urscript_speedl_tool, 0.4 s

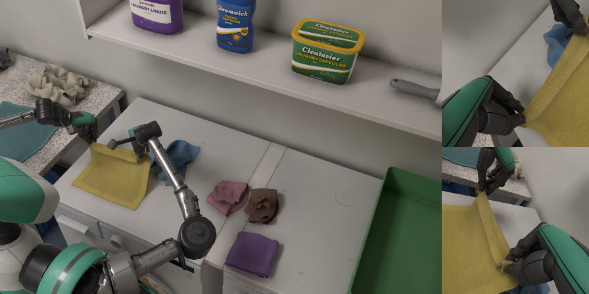R -262 1086 1009, -2 100 5, -40 -6 91, 0, tips 13 36 124, 22 51 126, 2 50 125, -13 49 122, -28 49 109. L -439 1103 1086, 2 100 2, -67 3 -74, 0, tips 17 -39 125, 22 -54 127, 4 -49 126, -13 -47 122, -27 -49 109. Base. Camera 2066, 0 72 69, 100 0 0

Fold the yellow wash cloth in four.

speedl(in_tool([-0.078, 0.066, 0.054, -0.01, -0.03, 0.41]), a=5) # right
rq_move(255) # right
set_thumb([0.000, 0.000, 0.000]) # right
set_index([0.000, 0.000, 0.000]) # right
set_middle([0.000, 0.000, 0.000]) # right
set_ring([0.000, 0.000, 0.000]) # right
set_little([0.000, 0.000, 0.000]) # right
speedl(in_tool([-0.025, -0.083, 0.051, 0.00, 0.00, 0.00]), a=5) # left
rq_move(255) # left
set_thumb([0.000, 0.000, 0.000]) # left
set_index([0.000, 0.000, 0.000]) # left
set_middle([0.000, 0.000, 0.000]) # left
set_ring([0.000, 0.000, 0.000]) # left
set_little([0.000, 0.000, 0.000]) # left
set_base([0.000, 0.000, 0.000])
